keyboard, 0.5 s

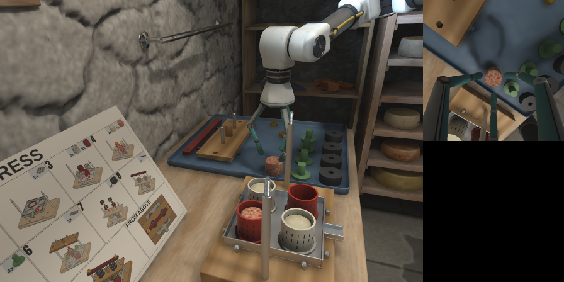R 155 382 697, 0 100 0, 97 0 -25, 59, tips 0 -36 199, 31 18 199, -30 18 199. Base. Camera 453, -3 43 90, 100 6 0

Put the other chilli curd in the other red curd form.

> a1 f21 x11 thumb 0 6 0 index -4 -3 0 middle 4 -3 0
